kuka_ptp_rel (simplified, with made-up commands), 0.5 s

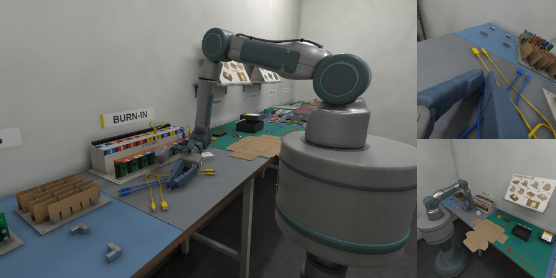R joints 4 68 102 74 69 4, 490 195 820, -14 91 -39, 98 19 9, 8. Torso joints 244. Base. Camera -16 713 1177, 54 -80 -27, -83 -56 0

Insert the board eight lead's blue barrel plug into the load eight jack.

PTP_REL {A1 1.53, A2 -7.20, A3 2.79, A4 -5.06, A5 -1.93, A6 2.06}
GRIP(0.0)
